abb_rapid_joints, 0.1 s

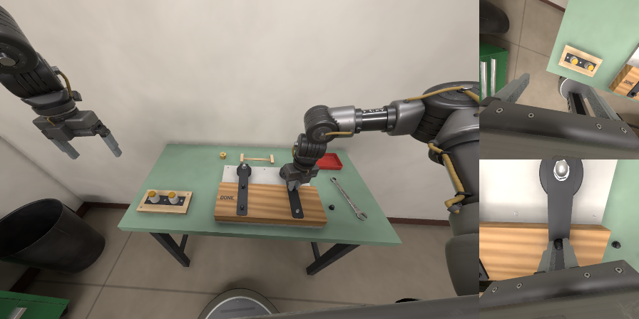R joints 102 34 -113 111 -71 3 158, 491 -247 936, 0 0 -100, 13 -99 0, 16. L joints -41 139 45 101 -74 33 140, 505 383 1145, 0 0 -100, 0 -100 0, 110. Torso joints 755. Base. Camera 133 -6 1454, 71 -5 -70, -7 -100 0
T_ROB_R: MoveAbsJ [101.5,34.4,-112.8,110.7,-71.4,3.2,157.6], vmax, fine, tool0;
T_ROB_R: g_MoveTo 16.0;
T_ROB_L: MoveAbsJ [-40.7,139.3,44.7,101.2,-74.4,32.8,140.4], vmax, fine, tool0;
T_ROB_L: g_MoveTo 110.0;
Set_torso [754.6];
Set_base [0.0,0.0,0.0];

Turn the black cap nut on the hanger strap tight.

T_ROB_R: MoveAbsJ [101.5,34.5,-112.9,110.8,-71.3,3.1,164.2], vmax, fine, tool0;
T_ROB_R: g_MoveTo 27.0;
T_ROB_L: MoveAbsJ [-40.6,139.3,44.7,101.2,-74.4,32.8,140.4], vmax, fine, tool0;
